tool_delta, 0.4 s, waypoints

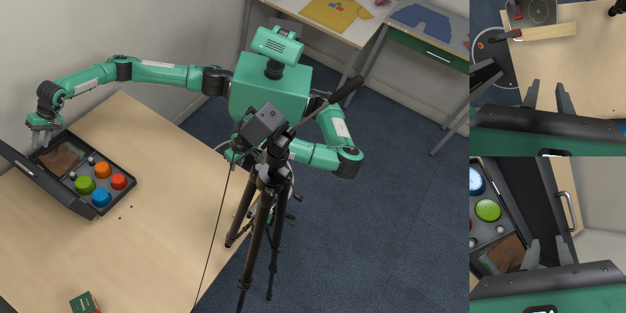R -598 1120 803, -32 83 -45, -61 -54 -58, 30. L 133 1192 809, 0 100 1, -76 1 -64, 30. Base. Camera 1418, 9 81 58, 99 -11 0

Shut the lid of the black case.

R529555507501499482497 L500500500 B500500500
